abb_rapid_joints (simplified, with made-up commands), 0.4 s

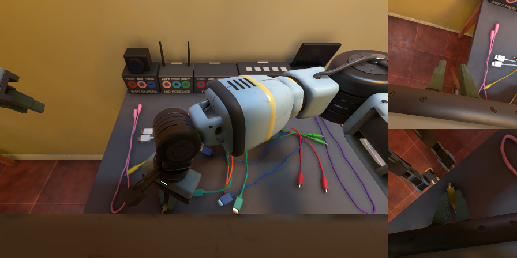R joints 116 8 -98 117 99 -70 -48, 265 62 19, -31 16 -94, 45 89 0, 11. L joints 151 79 -102 132 -88 89 -127, 419 348 186, 35 0 -94, 1 -100 0, 25. Torso joints 388. Base. Head 0 55. Camera 193 0 429, 57 0 -82, 0 -100 0
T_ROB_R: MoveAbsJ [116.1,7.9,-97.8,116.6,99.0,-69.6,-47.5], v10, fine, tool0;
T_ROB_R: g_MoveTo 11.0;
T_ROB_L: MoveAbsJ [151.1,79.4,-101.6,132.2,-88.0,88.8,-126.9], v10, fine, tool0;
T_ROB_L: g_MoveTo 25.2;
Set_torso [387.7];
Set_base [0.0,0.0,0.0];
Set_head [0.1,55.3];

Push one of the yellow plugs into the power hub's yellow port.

T_ROB_R: MoveAbsJ [123.1,11.4,-91.1,118.9,106.5,-71.9,-40.0], v200, fine, tool0;
T_ROB_R: g_MoveTo 0.0;
T_ROB_L: MoveAbsJ [151.3,79.3,-101.4,132.1,-87.8,89.0,-126.8], v10, fine, tool0;
Set_torso [386.4];
Set_head [0.0,55.2];
